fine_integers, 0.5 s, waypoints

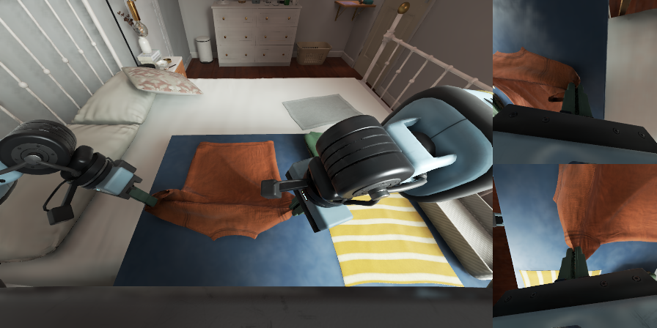R 361 -110 888, 14 6 -99, 93 33 16, 4. L 395 241 854, 0 -39 -92, 33 87 -37, 3. Base. Head 0 52. Camera 212 0 1232, 62 0 -78, 0 -100 0
36060,-10981,88750,17642,24921,2079,372,39549,24118,85375,5034,29752,-6057,326,0,0,0,4,8992

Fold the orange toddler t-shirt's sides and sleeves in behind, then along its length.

36168,-12005,88823,17627,24902,2100,411,39358,23259,84725,5019,29521,-6738,353,0,-3,2,4,8993
